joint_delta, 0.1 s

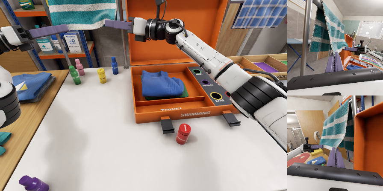R joints 77 12 -55 53 -58 33 -39, 732 76 1043, 49 87 0, 82 -46 -33, 3. L joints 83 3 72 42 22 -102 118, 720 246 1034, 51 -86 3, -81 -47 35, 3. Torso joints 203. Base. Head -5 42. Camera 153 -7 1179, 74 -7 -67, -9 -100 0

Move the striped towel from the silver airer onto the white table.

R505470489483489474504497 L500513498511501504495497 B500500500
